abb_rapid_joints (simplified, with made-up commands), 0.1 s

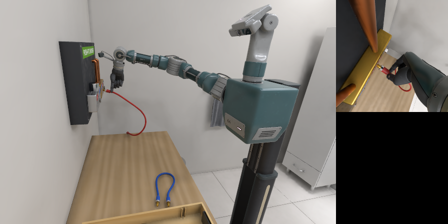R joints 117 62 -111 59 -93 88 -90, 592 -522 368, 21 42 -89, 1 -91 -42, 0, tips 16 36 125, 16 56 125, 7 45 63, -10 43 56, -22 42 51. Torso joints 756. Base. Camera 537 576 635, -25 -91 -34, -97 24 6
MoveAbsJ [117.2,62.0,-110.8,59.0,-92.8,88.2,-89.6], v10, fine, tool0;
g_MoveTo 0.0;
Set_thumb [15.8,36.1,124.6];
Set_index [16.0,55.9,125.3];
Set_middle [6.9,45.3,62.9];
Set_ring [-10.2,43.1,56.0];
Set_little [-22.2,42.0,51.3];
Set_torso [755.9];
Set_base [0.0,0.0,0.0];

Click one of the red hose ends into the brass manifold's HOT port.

MoveAbsJ [117.3,61.1,-110.5,56.9,-92.7,88.8,-90.8], v100, fine, tool0;
Set_thumb [18.8,66.5,110.5];
Set_index [22.1,28.0,111.3];
Set_middle [6.9,45.3,62.7];
Set_ring [-10.3,42.6,56.4];
Set_little [-21.8,42.0,51.3];
Set_base [-0.1,-0.1,0.0];
